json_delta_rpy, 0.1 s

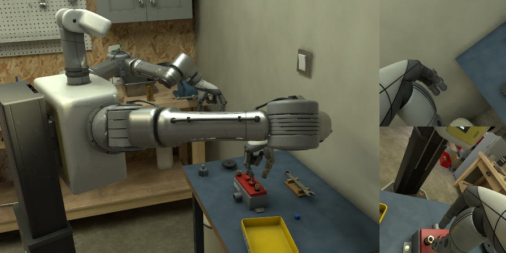R 483 -278 124, 0 0 -100, -67 74 0, 10, tips 15 31 135, 17 69 136, 7 47 80, -11 43 71. L 605 127 182, 0 0 -100, -95 31 0, 67, tips 12 -9 134, 26 -92 136, 6 -93 136, -11 -44 71. Base. Camera -232 -1016 692, 50 78 -37, 83 -55 -4

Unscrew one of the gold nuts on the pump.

{"right": {"position": {"x": 0.2, "y": -0.5, "z": -3.1}}}
